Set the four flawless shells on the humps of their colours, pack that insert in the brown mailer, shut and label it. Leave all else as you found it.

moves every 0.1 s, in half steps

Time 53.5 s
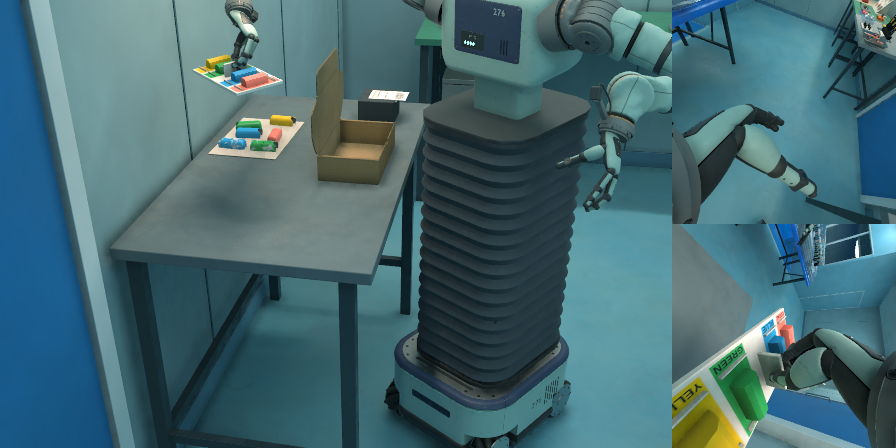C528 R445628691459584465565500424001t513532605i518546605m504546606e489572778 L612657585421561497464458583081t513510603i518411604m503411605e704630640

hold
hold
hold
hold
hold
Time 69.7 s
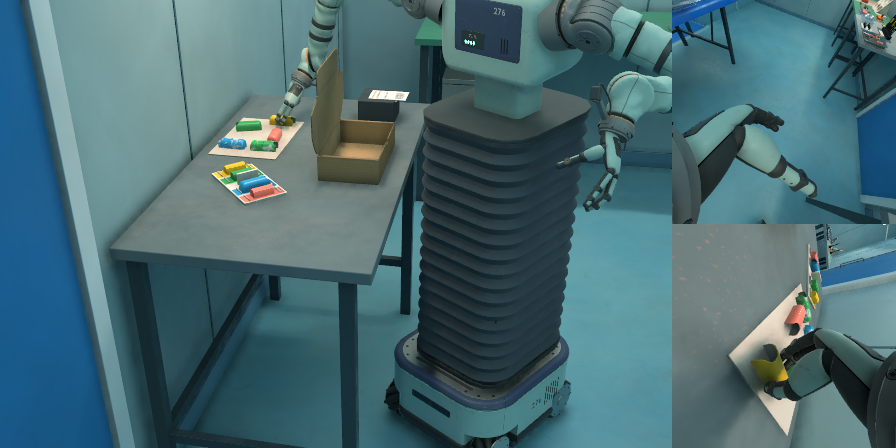C528 R458711820453587514472500404027t512517605i518558606m503557606e506606818 L612657585421561497464458583081t513510603i518411604m503411605e704630640

R500492500m500495500
R500470500t500504499i500497499m500499499
R499446496t500509499i500494499m500499499
R495432475500494500500t500513497i499492498m500498498
R485432450500486500500m500496498
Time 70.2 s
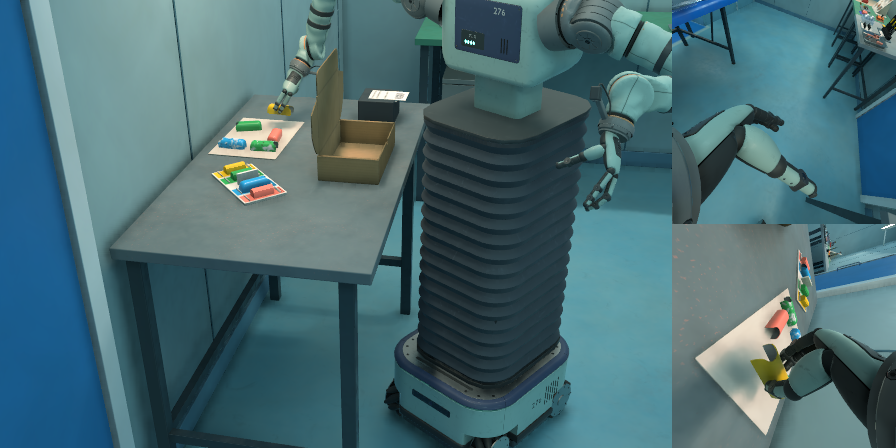C528 R458701818453587513474500404024t512519604i518556605m503556605e506596816 L612657585421561497464458583081t513510603i518411604m503411605e704630640

R478458423500478500500t501512497i499492498
R471484404500474500500t501511498i500492498
R469496400498472498500
R468498398498472498500
R468498398500472500500
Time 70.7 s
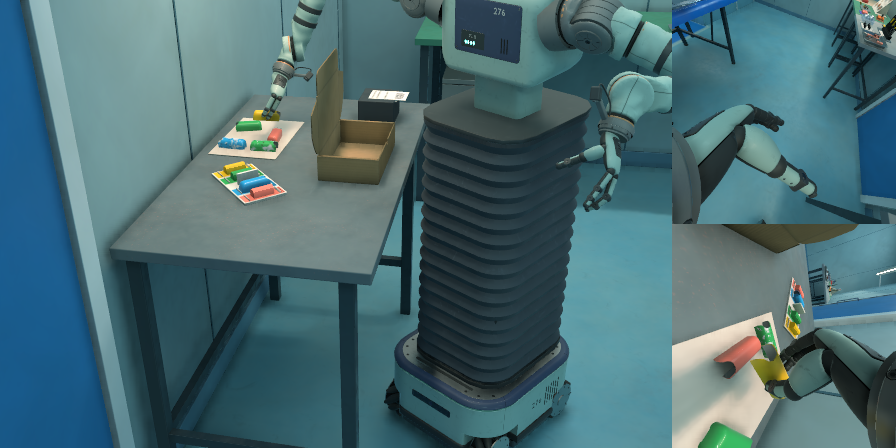C528 R450696793452588501497500400024t512519604i518556605m503555605e504593813 L612657585421561497464458583081t513510603i518411604m503411605e704630640

R468498398500470500500
R470496398500470500500
R470496398498472500500
R468498398498472500500
R468498398500472500500
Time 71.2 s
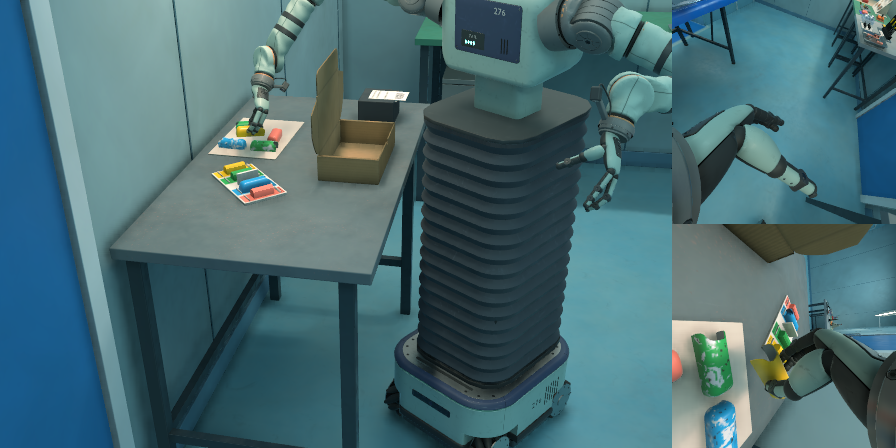C528 R440696761453587486528500404024t512519604i518556605m503555605e498602809 L612657585421561497464458583081t513510603i518411604m503411605e704630640

R471496400500472500500
R471498400500472500500
R471504404500472500500
R475512413500476500500
R484526446500486500500
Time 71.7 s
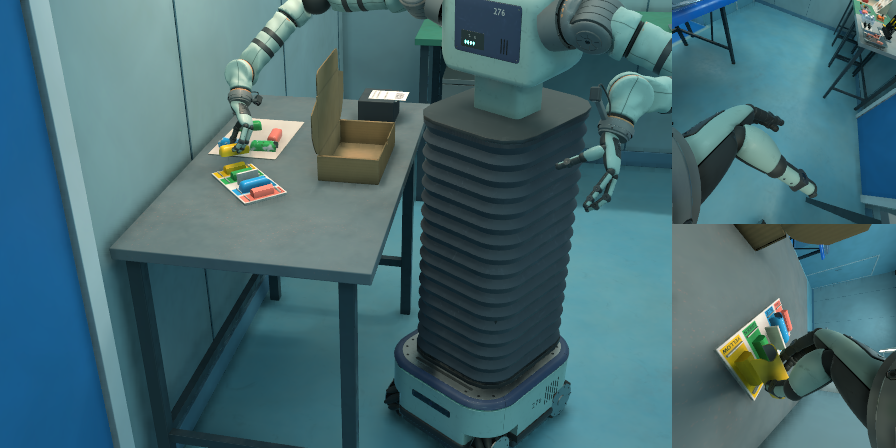C528 R433699734459588475550499414024t512519604i518556605m503555605e488614793 L612657585421561497464458583081t513510603i518411604m503411605e704630640

R495534478500494502500
R501522496
hold
hold
hold
hold
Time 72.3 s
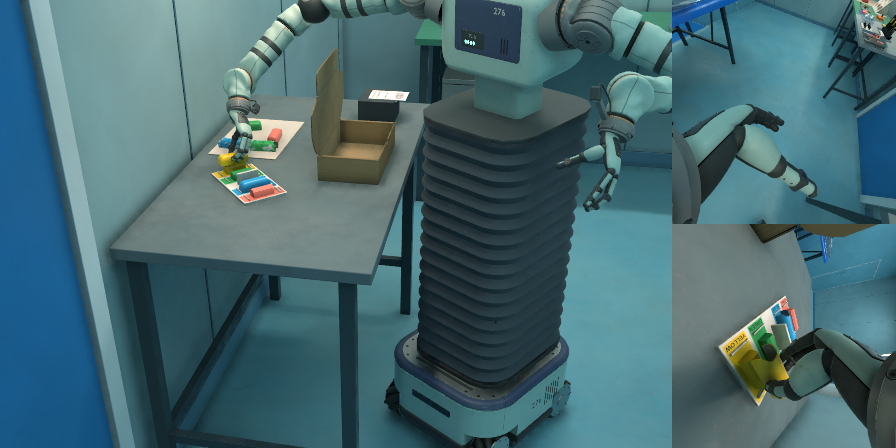C528 R432703733458587475552500414024t512519604i518556605m503555605e487619789 L612657585421561497464458583081t513510603i518411604m503411605e704630640

hold
hold
R503496503
hold
hold
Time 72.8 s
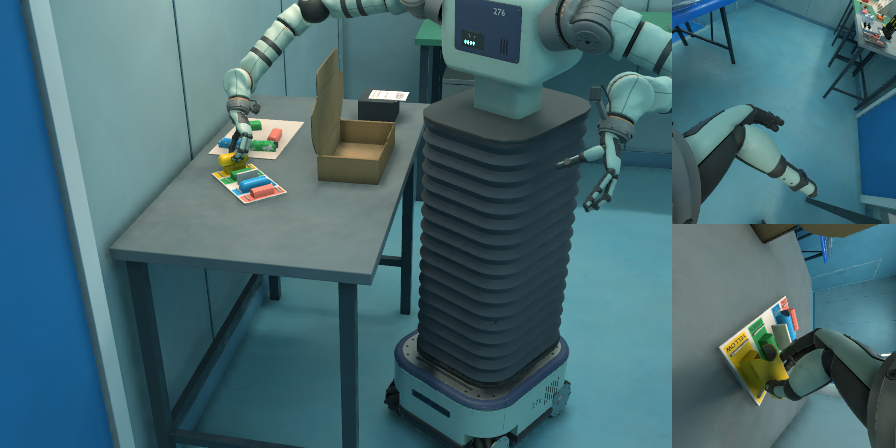C528 R433703733458587475552500414024t512519604i518556605m503555605e487619789 L612657585421561497464458583081t513510603i518411604m503411605e704630640

hold
R502512502e496506491
R502526502
R500526500
R500520502t501509498i500494498m500497499
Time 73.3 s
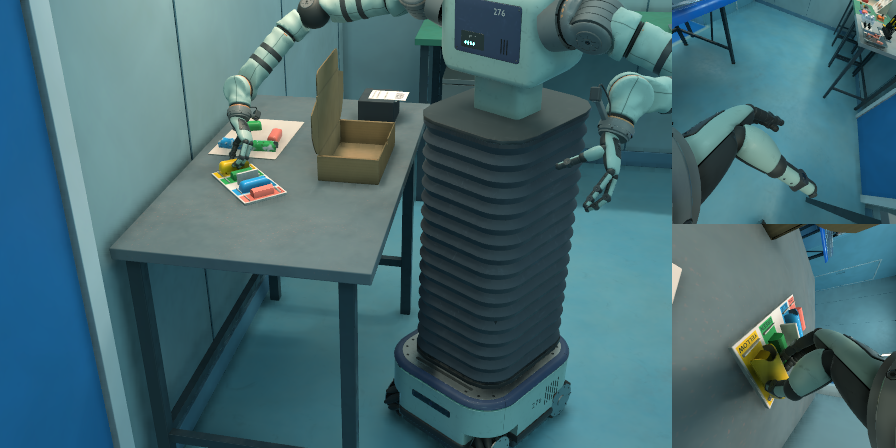C528 R432709733458587475552500414024t512519604i518556605m503555605e487622787 L612657585421561497464458583081t513510603i518411604m503411605e704630640

R502512502t500503500i500498500m500499500
Rt500499500i500501500m500501500
Rt500499500i500501500m500501500
Rt500498500i500502500m500502500
Rt500498500i500503500m500503500
Rt500497500i500504500m500504500
Rt500498500i500504500m500504500
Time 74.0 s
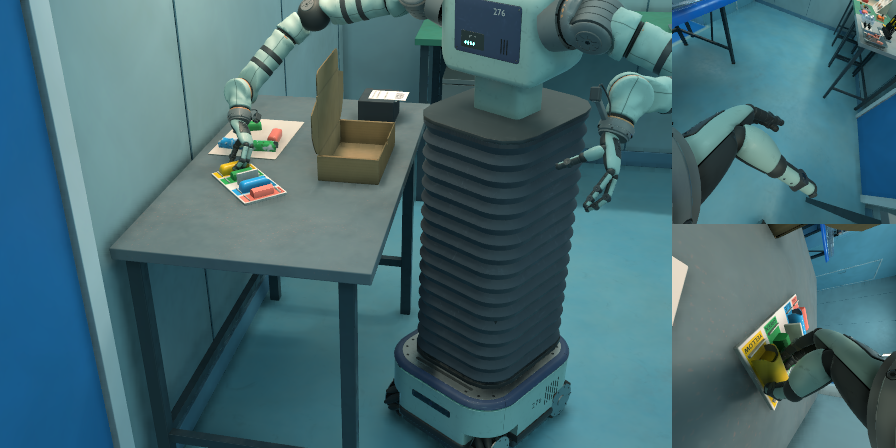C528 R433710734458587475552500414031t512516605i518560605m503559605e487624786 L612657585421561497464458583081t513510603i518411604m503411605e704630640

Rt501500500m500503500
hold
R502492502
R502472502
R501450504500498500500t500498500i500502500m500503500
R502440518506484501500t500495500i500505500m500505500
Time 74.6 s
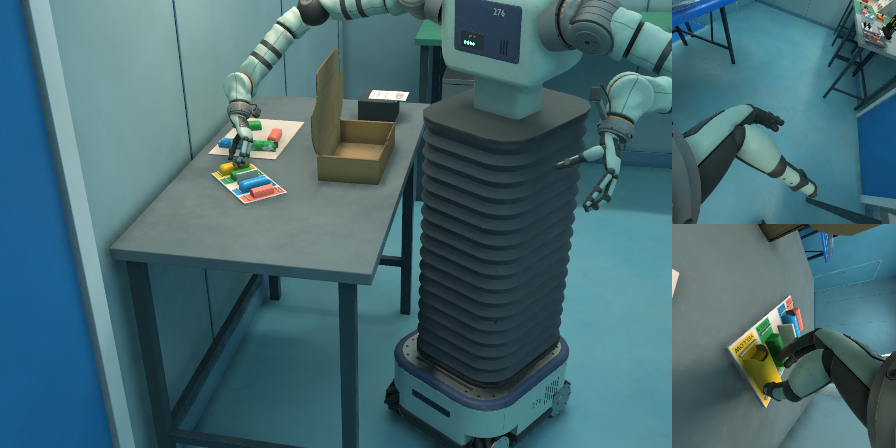C528 R433705734458587475552500414035t513515605i518563605m503563605e487619789 L612657585421561497464458583081t513510603i518411604m503411605e704630640

R504442536513468503500
R504464550518458506500t500497500
R504488556522450506500
R502498559524446505500
R504500558524446507500
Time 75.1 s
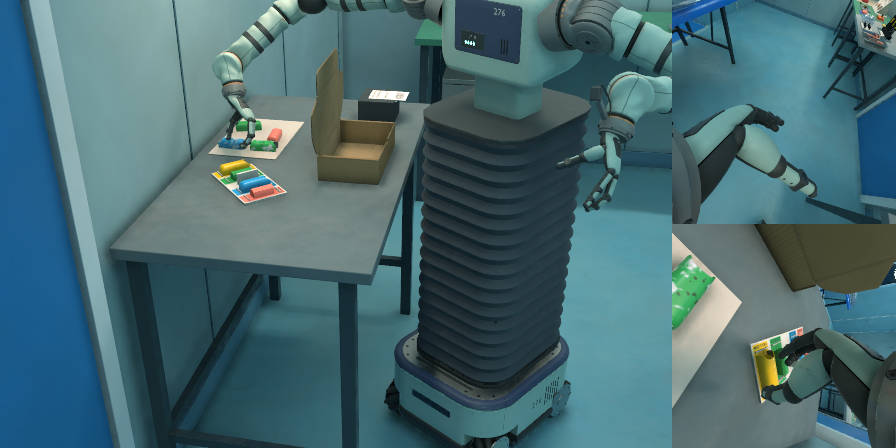C528 R433697745463589474578514439043t513511605i518567605m503567605e485612788 L612657585421561497464458583081t513510603i518411604m503411605e704630640

R504498556524444507500
R504498556524444505500
R506498558524446505500
R507498560524446507500
R505498560522446508500
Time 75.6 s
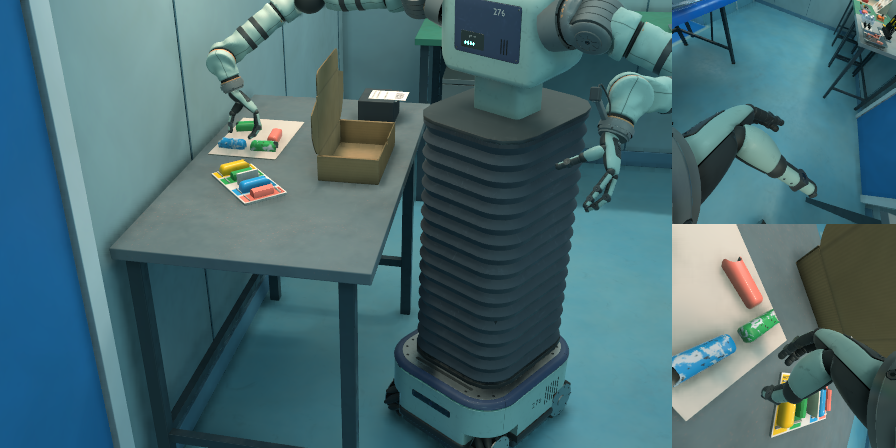C528 R434698763471593477596529496043t513511605i518567605m503567605e484611785 L612657585421561497464458583081t513510603i518411604m503411605e704630640

R505498560522446508500
R505498560524446507500
R505498560524446507500
R505498560524446507500
R507498560524446507500
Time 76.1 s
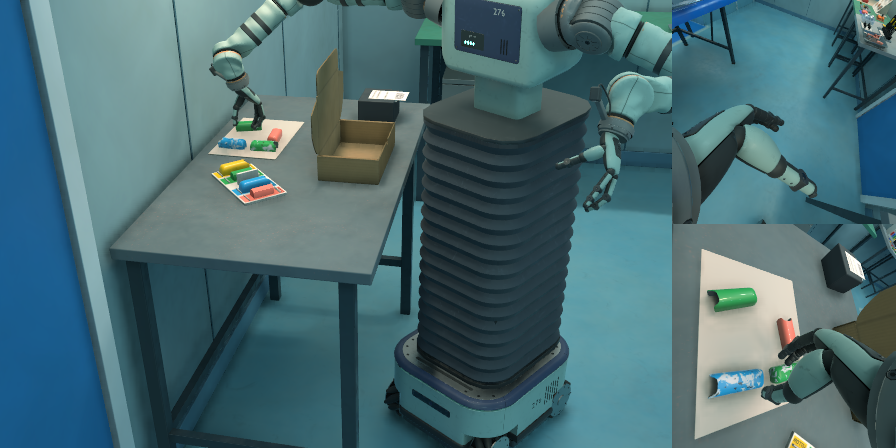C528 R435698780475595483581531550043t513511605i518567605m503567605e485606787 L612657585421561497464458583081t513510603i518411604m503411605e704630640

R506498558522446508500
R506498556522448508500
R506498556524448507500
R506498556524446507500
R508498556522446508500e512478520 Le500498500
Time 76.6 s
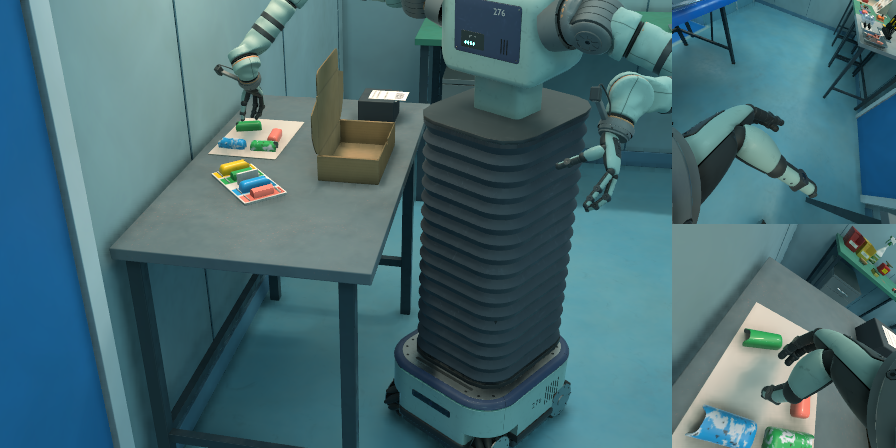C528 R436698796475596491541519589043t513511605i518567605m503567605e488601794 L612657585421561497464458583081t513510603i518411604m503411605e704630640

R508498556522448508500
R506496556522450508500
R505498554520452508500
R505498542515462505500
R504498530511474504500
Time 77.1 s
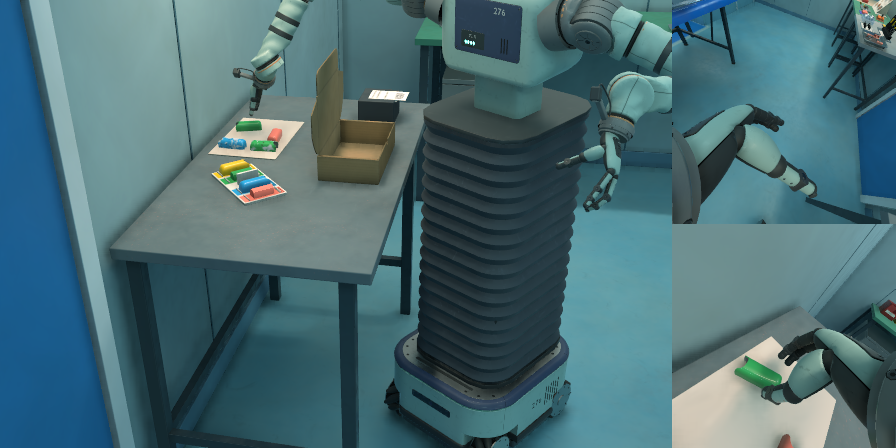C528 R437699810472596496496503600043t513511605i518567605m503567605e492597800 L612657585421561497464458583081t513510603i518411604m503411605e704630640

R502498518507486503500
R501496506
hold
hold
R493526497
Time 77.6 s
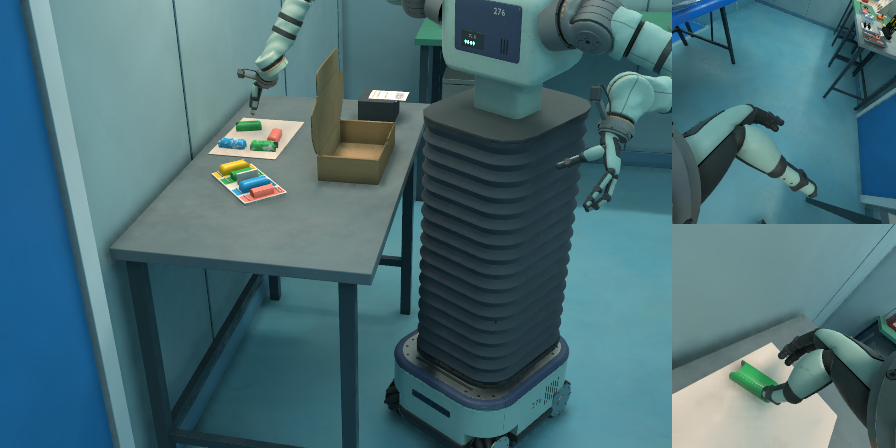C528 R437699812471596497490500600043t513511605i518567605m503567605e493597801 L612657585421561497464458583081t513510603i518411604m503411605e704630640

R485554497
R485552497
R487536497t500504500i500497500m500497500
R494518499t500506500i500495500m500495500
R500506502i500495500m500495500
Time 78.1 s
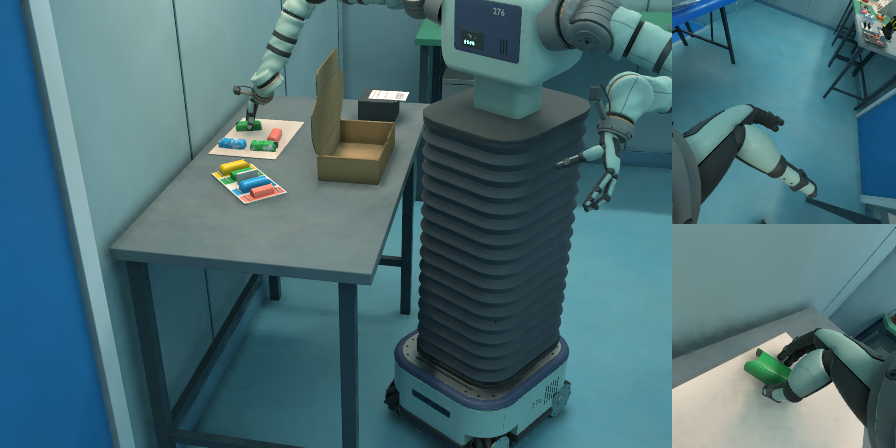C528 R434711812471596497490500600036t513515605i518564606m503564605e488607795 L612657585421561497464458583081t513510603i518411604m503411605e704630640

Rt500505500i500495500m500495500
Rt500505500i500494500m500495500
Ri500494500m500495500
Rt500505500i500494500m500495500
Rt500502500i500498500m500499500
Rt500506498i500497499m500499499
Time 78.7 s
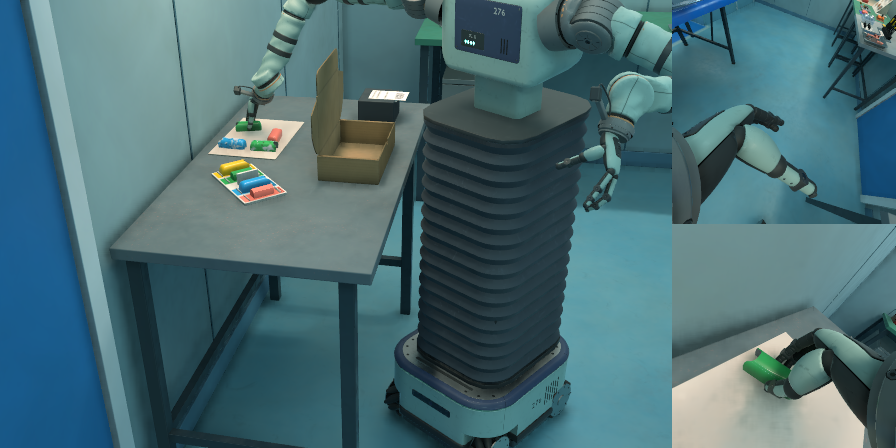C528 R434711812471596497490500600026t513519605i518557606m503558606e488607794 L612657585421561497464458583081t513510603i518411604m503411605e704630640

Rt501511497i499495498m501498499
R500492502t501512497i499493498m501497499
R500472502m500496499
R501448496i500492498
R503432477500498500500
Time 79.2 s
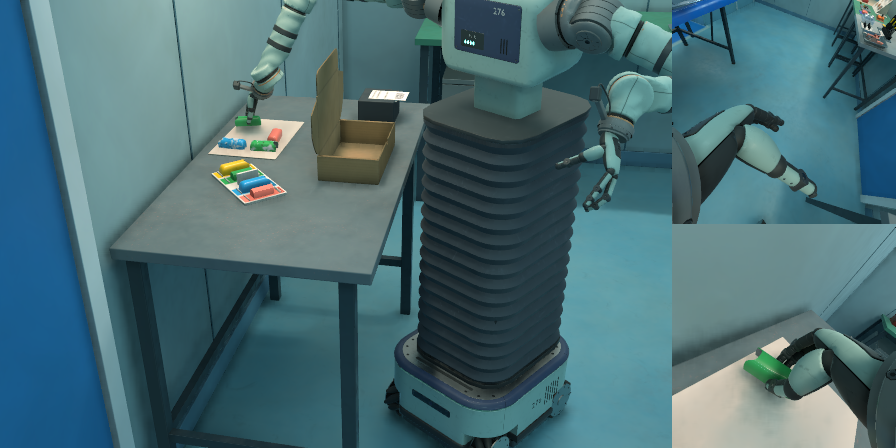C528 R434707812471596497490500600024t513521604i517557605m503558605e490603797 L612657585421561497464458583081t513510603i518411604m503411605e704630640

R504430452500494500500
R505456425500488500500
R504484405500486500500
R504496395500486500500
R504500395498484500500
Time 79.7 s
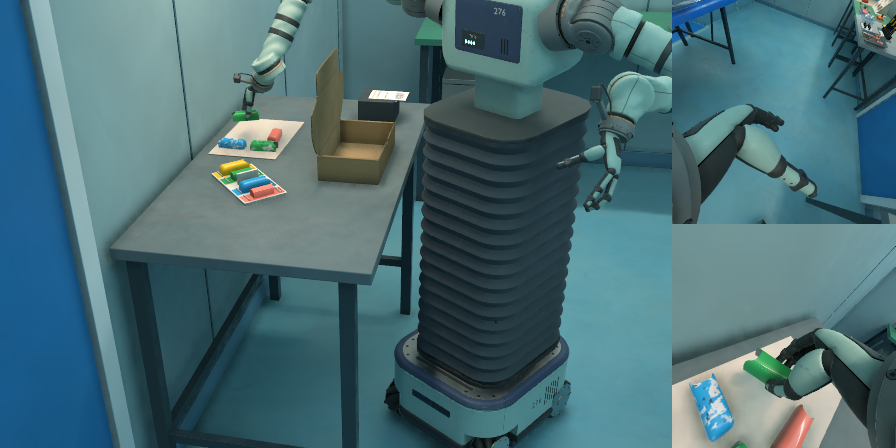C528 R435696790471596495480499598024t513520604i518557605m503558605e489597796 L612657585421561497464458583081t513510603i518411604m503411605e704630640

R504500395498484500500e478504456
R507498396500484500500
R506496394500484500500
R507498396500486498500
R505498397500486500500
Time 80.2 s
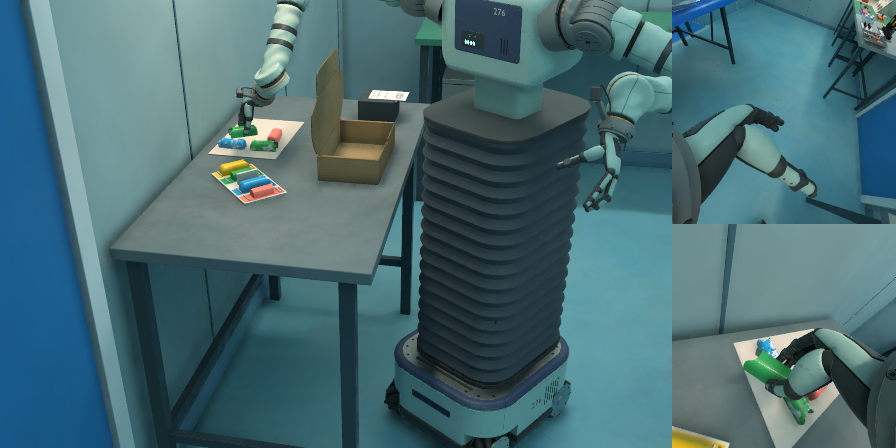C528 R436696760473596490465500594024t513520604i518557605m503558605e483599782 L612657585421561497464458583081t513510603i518411604m503411605e704630640

R505498397500484500500
R505496397498484500500
R505498399498484500500
R506504401500486500500
R506514413500488500500
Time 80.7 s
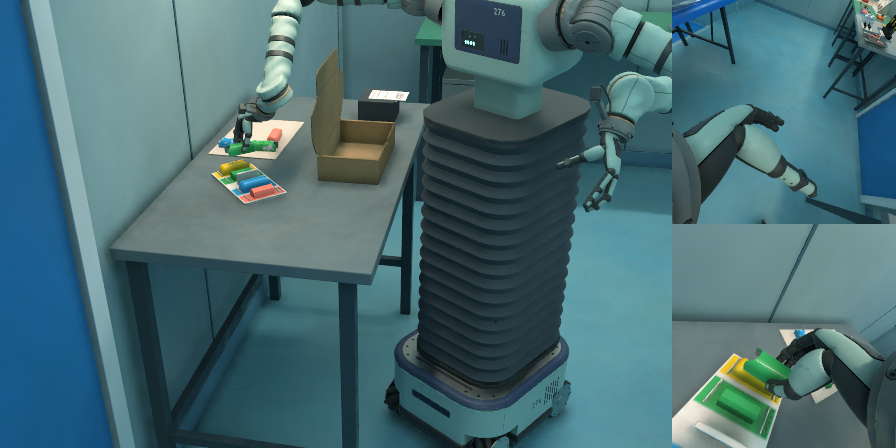C528 R438697731474596486452500588024t513520604i518557605m503558605e479603764 L612657585421561497464458583081t513510603i518411604m503411605e704630640

R503526446498492500500
R502534481498496500500
R502522500
R501506504
hold
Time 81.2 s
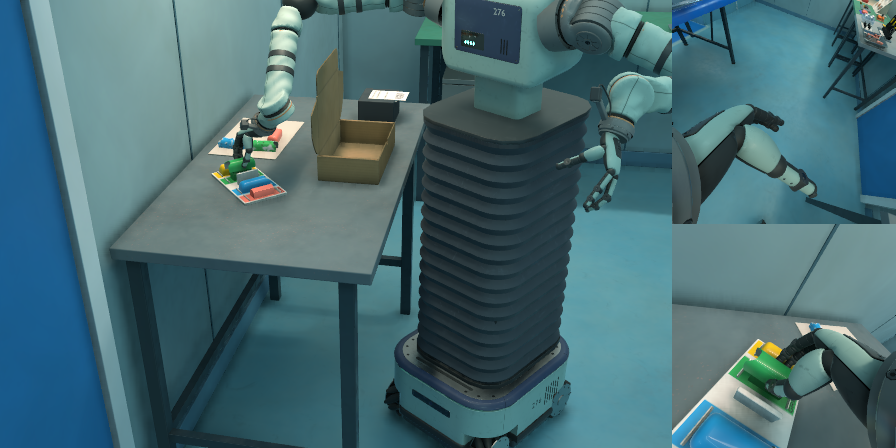C528 R438703724475596485449500586024t513520604i518557605m503558605e479609758 L612657585421561497464458583081t513510603i518411604m503411605e704630640

hold
R500512502
R500526502
R498526502
R501522504t500508499i500495499
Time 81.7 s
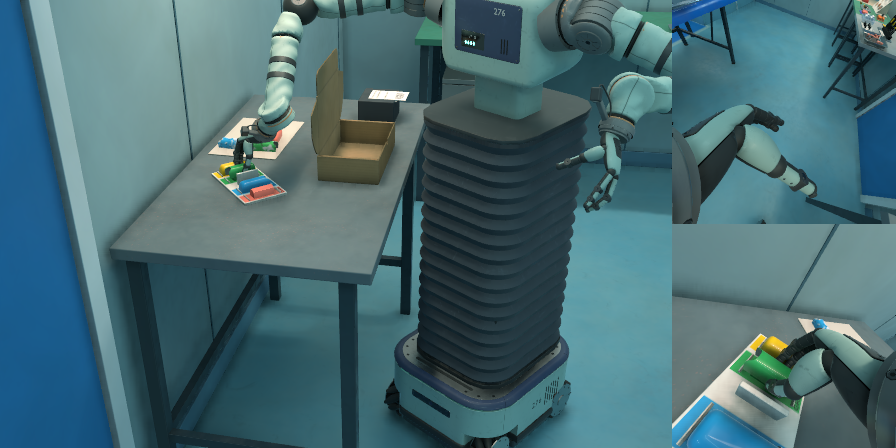C528 R438708724475596485449500586024t513520604i518557605m503558605e480612756 L612657585421561497464457583081t513510603i518411604m503411605e704630640

R502512502t500503500i500498500m500499500
Rt500499500i500501500m500501500
Ri500501500m500502500
Rt500498500i500502500m500503500
Rt500497500i500502500m499504500
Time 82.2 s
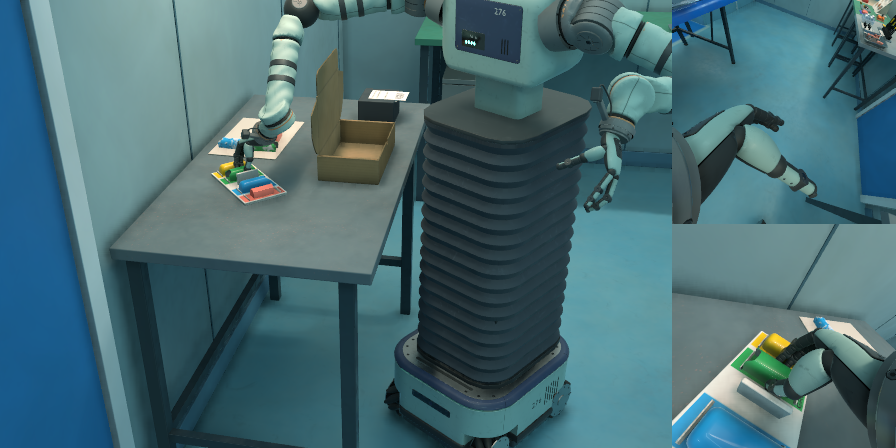C528 R438709724474596485449500586026t513520605i518559606m504558605e480613756 L612657585421561497464457583081t513510603i518411604m503411605e704630640

Rt500495500i500503500m499505501
Rt500494500m499506501
Rm499507501
Rt500493500m499508501
Rt500492500m499509501
Rt500491499m499510501
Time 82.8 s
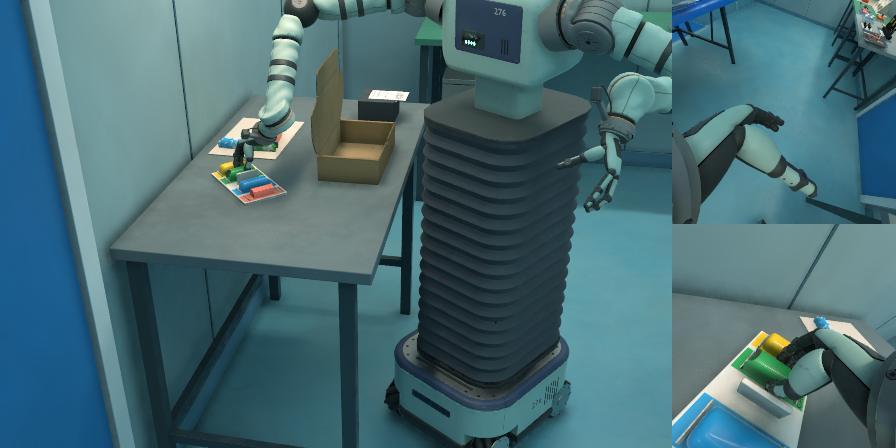C528 R438709724474596485449500586027t513520604i518562606m503558605e480613756 L612657585421561497464457583081t513510603i518411604m503411605e704630640

Rt500490499m499511501
Rt500489499m499512501
Rt500488500
Rt499487500m498514502
R500502502t499486500
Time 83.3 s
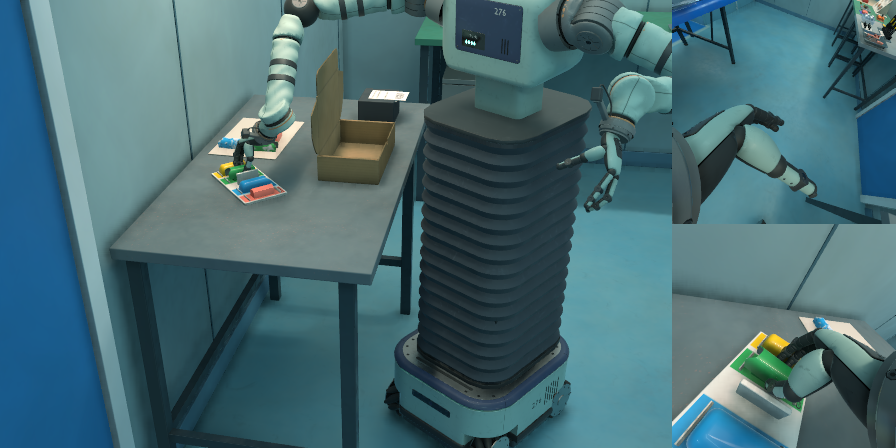C528 R438709724474595485449500586028t514520603i518562606m503559604e480613756 L613657585421561497464457583081t513510603i518411604m503411605e704630640

R498482502t498486500m498514502
R501460506500502498500t498483501i500503500m499516502
R507446521495514497500t498484500i500506500m500514500
R513444542491528494500t500498501m501500500
R518464556488542490500t500506501m502493500
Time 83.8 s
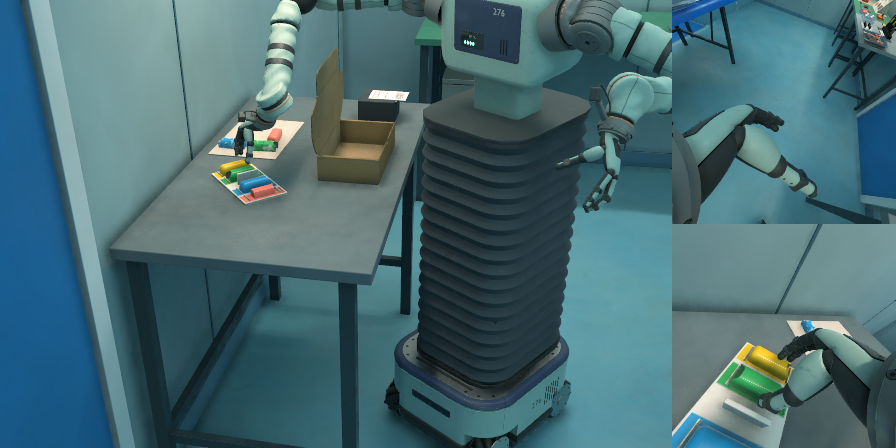C528 R439700727475596484456503590057t512502604i518566606m502577606e479605763 L612657585421561497464457583081t513510603i518411604m503411605e704630640

R520486563485550489500t501509501m501492500
R518498566483554489500m501495499
R518500564483554489500
R517500562483554489500
R519498559483554487500
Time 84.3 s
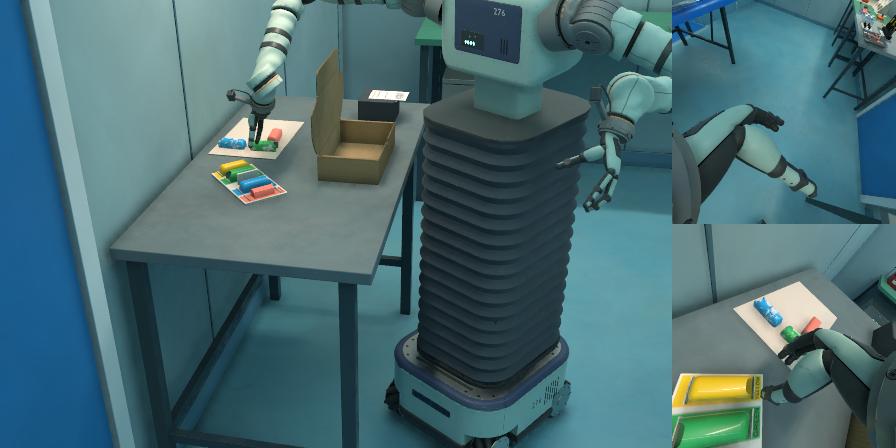C528 R444698746477595481509521597045t513510605i518568606m504568605e482603777 L612657585421561497464458583081t513510603i518411604m503411605e704630640

R518498557483552487500
R518498557483552489500
R518498556485554489500
R516498556485554487500
R516500556483552487500
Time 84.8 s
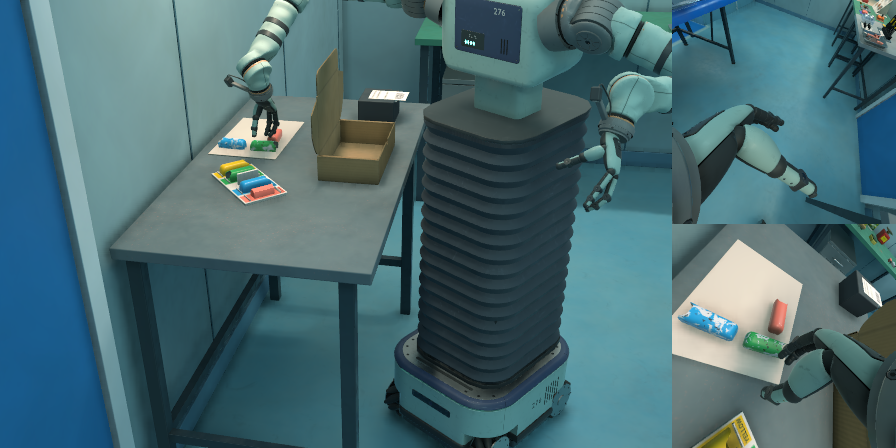C528 R449698760477595479554530578044t513511605i518568606m504568605e486602789 L612657585421561497464458583081t513510603i518411604m503411605e704630640

R518500557483552489500
R518498557483554489500
R519498559483554489500
R521498559483552489500
R521498561483552489500
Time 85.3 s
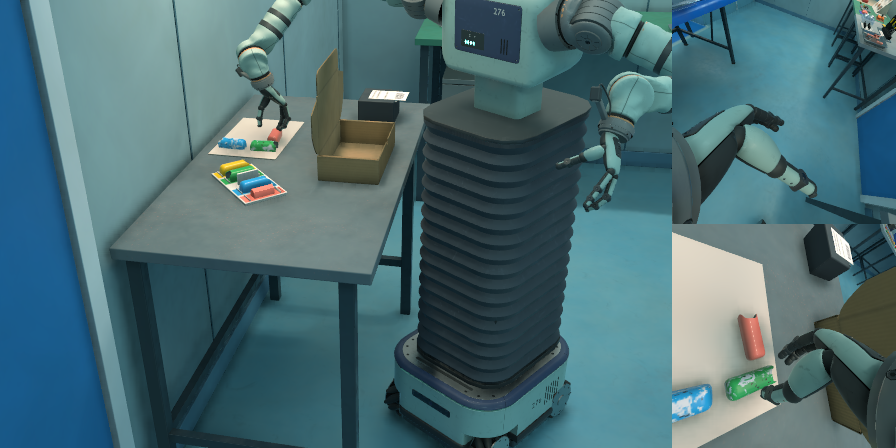C528 R454698777475594476590532530044t513511605i518568606m504568605e492600800 L612657585421561497464458583081t513510603i518411604m503411605e704630640

R521498563483552489500
R519498561483548489500
R517498550488538490500
R512498536492526493500
R506498517495514497500
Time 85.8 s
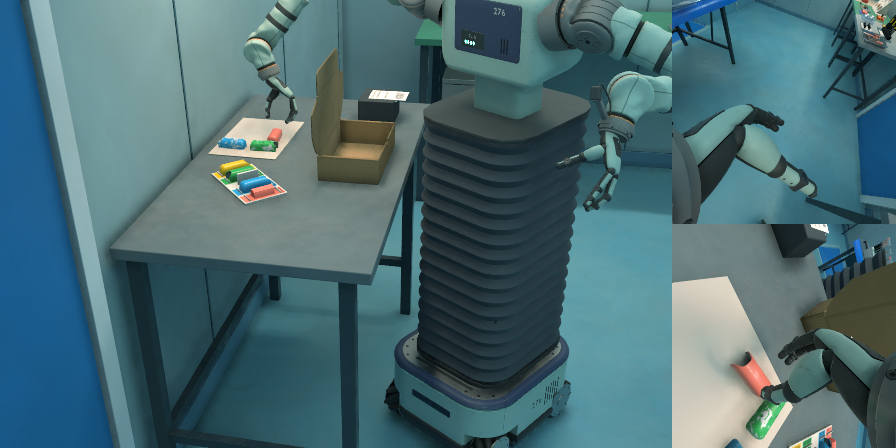C528 R458699792473593474596524488044t513511605i518568606m504568605e496599806 L612657585421561497464458583081t513510603i518411604m503411605e704630640

R503498503498504500500
hold
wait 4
R502498500
hold
hold
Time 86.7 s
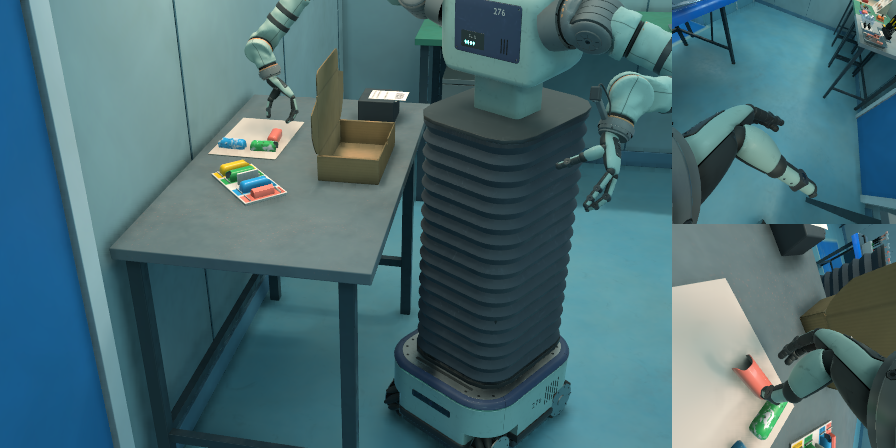C528 R458699792473593474596524487044t513511605i518568606m504568605e496599806 L612657585421561497464458583081t513510603i518411604m503411605e704630640

R494524491
R486550484
R485548487e478546474
R488536490t500502500i499497500m500497500
R494518493t500504500i499495500m500495500
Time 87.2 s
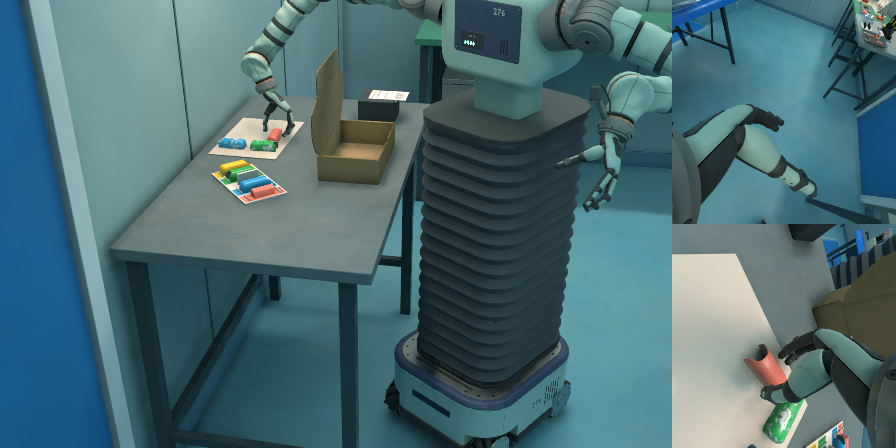C528 R455709789473593474596524487043t513511605i518567606m504567605e492609801 L612657585421561497464458583081t513510603i518411604m503411605e704630640

R502504498i500495500
Rt500504500i500494500m500495500
Rt500504500i500494500m500495500
R502498502t500505500i500494500m500495500
Rt499505500i500494500m500495500
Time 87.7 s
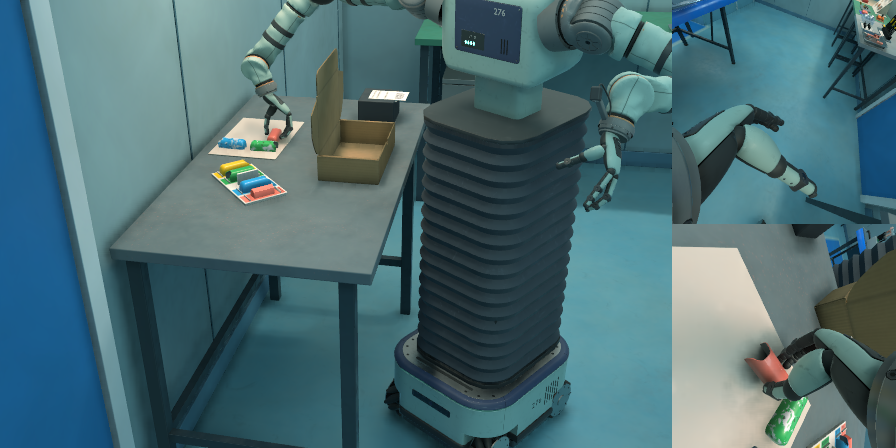C528 R455710789473593474596524487029t513517605i518558606m504559605e492609801 L612657585421561497464458583081t513510603i518411604m503411605e704630640

Rt499505499i500494499m500495500
Rt500500499i500499499m500495500
Rm500495500
R502492500t501505499i500497499m500500499
R502470500t501511498i500494499m500500499
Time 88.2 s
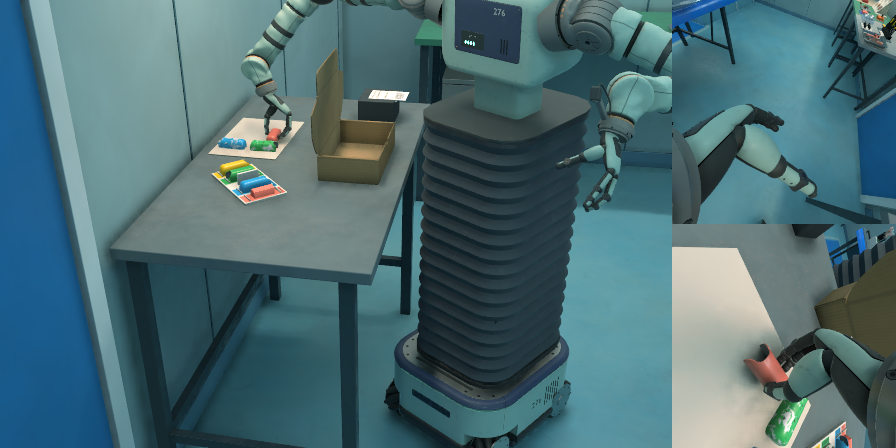C528 R455710789473593474596524487025t513517604i518556605m504554605e492609801 L612657585421561497464458583081t513510603i518411604m503411605e704630640

R501446496t501514498i500492499m500499499
R500432473500506500500
R501432445500516498500t500506499i500495499m500498500
R501456418500522498500t499497502i500500501m500497501
R500484412500524500500t499498502i500499501m500497501
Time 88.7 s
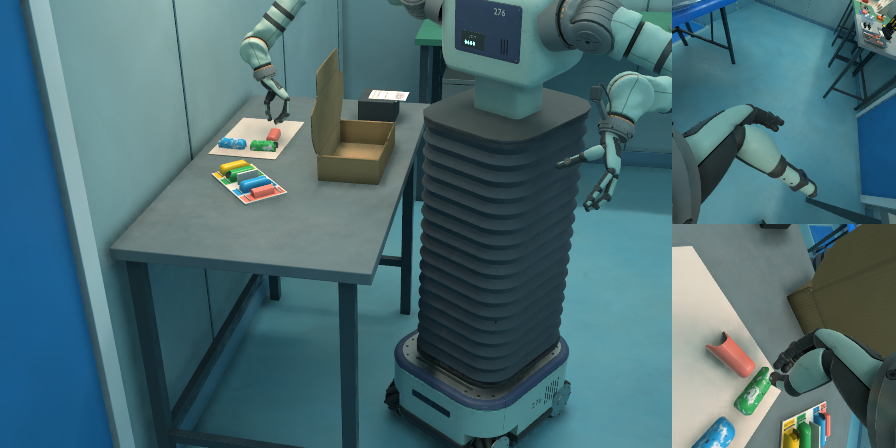C528 R455695778471593478594524477007t514530603i518547604m504552605e495598804 L612657585421561497464458583081t513510603i518411604m503411605e704630640

R499496449t499499502m500496501
R501498485t500503501i500497501m500495500
Rt500505500i500496500m500494499
Rt500506500i500495500m500494500
R501498506t500499500i500502500m500504500
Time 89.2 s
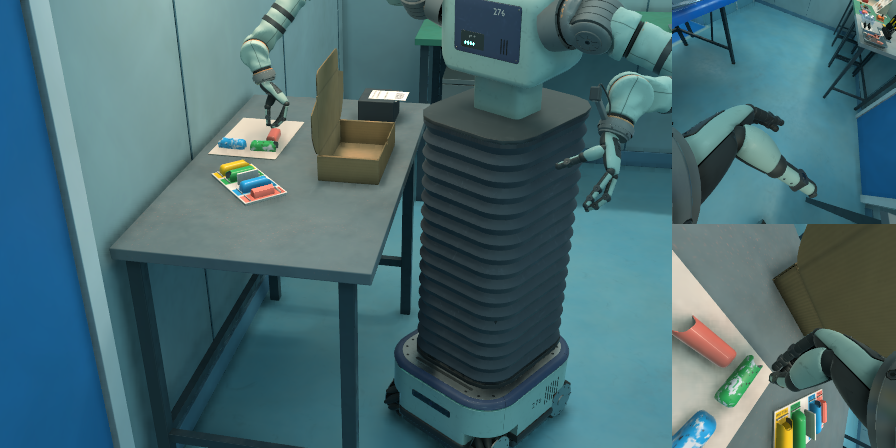C528 R455695771469593479593524471001t513531605i518545605m504545605e494598803 L612657585421561497464458583081t513510603i518411604m503411605e704630640

R501500526495494497500t500491500i500511500m500511500
R503506553490488492500t500485500i500515501m500513500
R502512579487482486500t500482500i500515500m500513500
R503514593485480485500t500486500i500515500m500514500
R502510579487482488500i500510499
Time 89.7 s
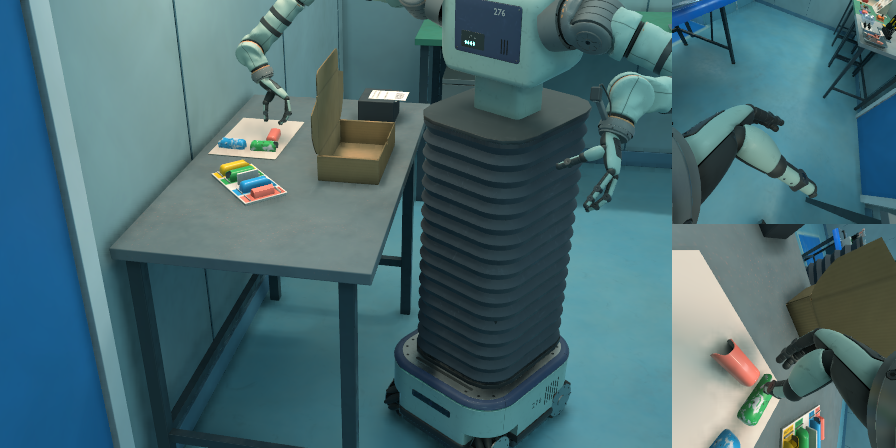C528 R455698785479593469597515479030t513517605i518559606m504559605e493605803 L612657585421561497464458583081t513510603i518411604m503411605e704630640

R501506555491486494500
R501502526495494497500
hold
hold
R502496500
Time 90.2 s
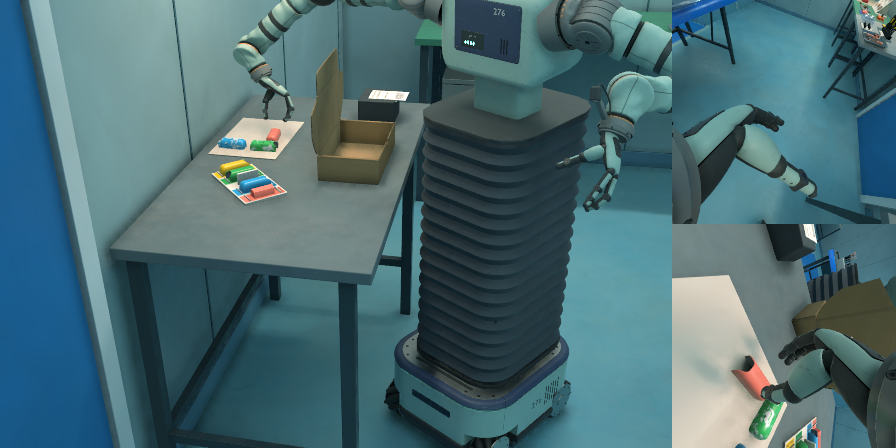C528 R456699794487591462599509486044t513511605i518567605m504568605e492610801 L612657585421561497464458583081t513510603i518411604m503411605e704630640

R500502500
R496526491
R492546479
R490546480
R492536483t500504500i500497500m500497500
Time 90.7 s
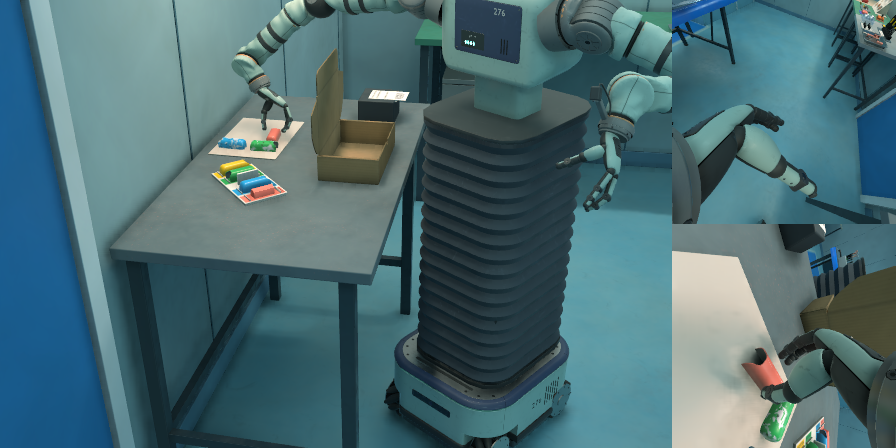C528 R454708791487592462599508486044t513511605i518567605m504568605e491619797 L612657585421561497464458583081t513510603i518411604m503411605e704630640

R498520490t500507500i500495500m500495500
Ri500495500m500495500
R504498499t500505500i500495500m500495500
Rt500505500i500495500m500495500
Rt500505500i500495500m500495500
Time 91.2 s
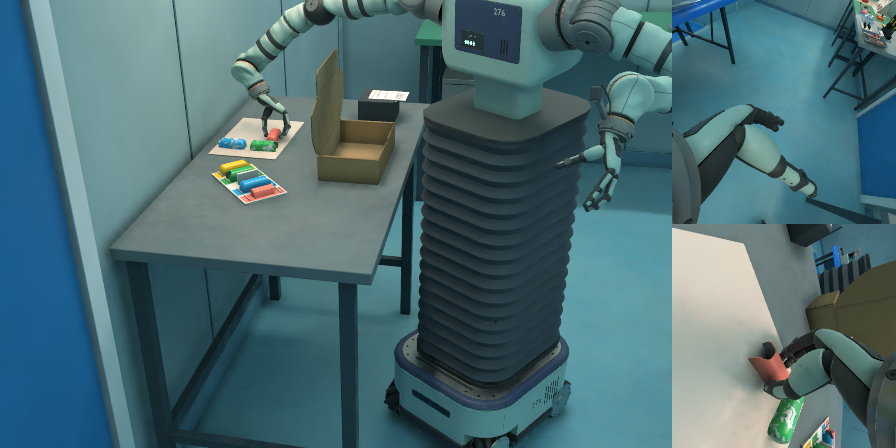C528 R454711790487592462599509486029t513519605i518560605m504560605e491622796 L612657585421561497464458583081t513510603i518411604m503411605e704630640

Rt500505500i500495500m500495500
Rt500500499i500501500m500495500
Rt500505499i500498500m500499500
Rt500510498i500496499m500499499
R502494502t501514497i500493498m500498498
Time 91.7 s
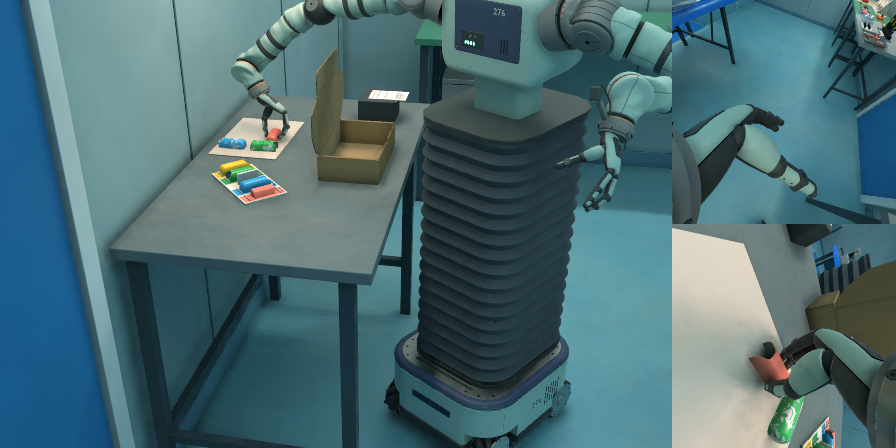C528 R454711790487592462599509486025t513520605i518559606m504558606e491622796 L612657585421561497464458583081t513510603i518411604m503411605e704630640

R502470500t501512497
R501444496t501512497i499492498m500495498
R502432473500506500500m500495499
R503432446500514500500
R503454418500522500500
